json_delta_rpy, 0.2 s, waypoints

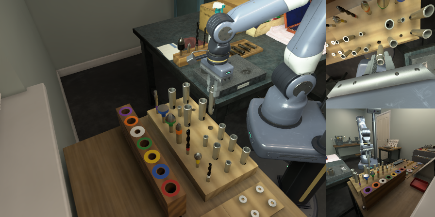R 338 82 1011, 1 0 -100, 58 -81 0, 24. Base. Camera 387 722 1506, 15 -73 -67, -99 -15 -6

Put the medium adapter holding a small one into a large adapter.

{"arm": {"position": {"x": 11.4, "y": -15.0, "z": 37.1}, "rotation": {"roll": -0.1, "pitch": 0.0, "yaw": 0.0}, "grip": 0.11}, "base": {"forward": 0.1, "left": 0.2, "turn_left": 0.0}}
